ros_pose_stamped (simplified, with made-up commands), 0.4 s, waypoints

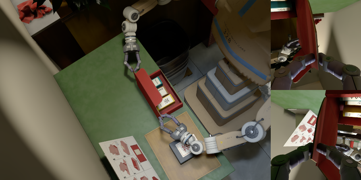R 552 -257 1045, 44 82 -37, -90 41 -16, 0, tips 0 -8 146, 0 8 147. L 568 60 1043, 27 -95 -12, 96 26 9, 0, tips 0 7 146, 0 -7 146. Base. Camera 697 426 2549, -6 -35 -93, -85 51 -14
right_pose: {position: {x: 0.5518, y: -0.2567, z: 1.0449}, orientation: {x: -0.486, y: 0.670, z: 0.246, w: 0.504}}
right_gripper: {position: 0.0000}
right_thumb: {thumb_x: 0.0000, thumb_y: -0.0083, thumb_z: 0.1464}
right_index: {index_x: 0.0000, index_y: 0.0076, index_z: 0.1472}
left_pose: {position: {x: 0.5676, y: 0.0604, z: 1.0429}, orientation: {x: 0.477, y: 0.577, z: -0.375, w: 0.547}}
left_gripper: {position: 0.0000}
left_thumb: {thumb_x: 0.0000, thumb_y: 0.0074, thumb_z: 0.1459}
left_index: {index_x: 0.0000, index_y: -0.0072, index_z: 0.1465}
base: {forward: 0.0000, left: 0.0000, turn_left: 0.000}

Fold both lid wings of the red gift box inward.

right_pose: {position: {x: 0.5439, y: -0.2528, z: 1.0424}, orientation: {x: -0.439, y: 0.700, z: 0.223, w: 0.517}}
right_thumb: {thumb_x: 0.0000, thumb_y: 0.0103, thumb_z: 0.1359}
right_index: {index_x: 0.0000, index_y: -0.0194, index_z: 0.1302}
left_pose: {position: {x: 0.5593, y: 0.0590, z: 1.0421}, orientation: {x: 0.444, y: 0.596, z: -0.347, w: 0.572}}
left_gripper: {position: 0.0002}
left_thumb: {thumb_x: 0.0000, thumb_y: -0.0122, thumb_z: 0.1354}
left_index: {index_x: 0.0000, index_y: 0.0189, index_z: 0.1307}
base: {forward: -0.0002, left: 0.0001, turn_left: 0.000}
